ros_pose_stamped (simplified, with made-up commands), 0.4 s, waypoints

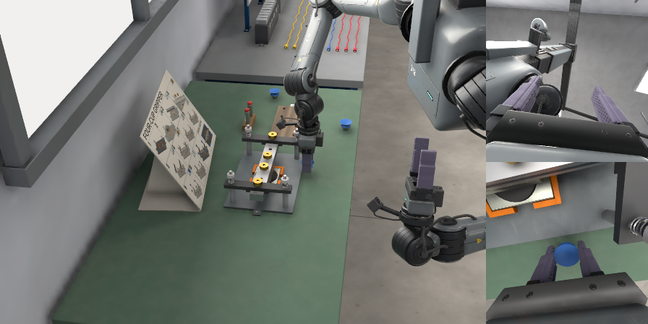R 310 -313 42, 0 0 -100, -26 -96 0, 40. L 175 294 479, -10 -30 95, 20 93 32, 94. Base. Camera 585 1337 1191, -4 -83 -56, -100 7 -4
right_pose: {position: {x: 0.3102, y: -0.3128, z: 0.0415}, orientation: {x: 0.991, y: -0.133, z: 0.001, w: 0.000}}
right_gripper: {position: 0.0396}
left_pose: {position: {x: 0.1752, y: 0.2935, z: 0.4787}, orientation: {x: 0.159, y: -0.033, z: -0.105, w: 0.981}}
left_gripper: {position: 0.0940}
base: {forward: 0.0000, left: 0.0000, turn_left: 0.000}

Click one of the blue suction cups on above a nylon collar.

right_pose: {position: {x: 0.3672, y: -0.2103, z: 0.1399}, orientation: {x: 0.991, y: -0.133, z: 0.001, w: 0.001}}
right_gripper: {position: 0.0297}
left_pose: {position: {x: 0.1755, y: 0.2935, z: 0.4787}, orientation: {x: 0.159, y: -0.033, z: -0.105, w: 0.981}}
base: {forward: 0.0001, left: -0.0001, turn_left: 0.000}
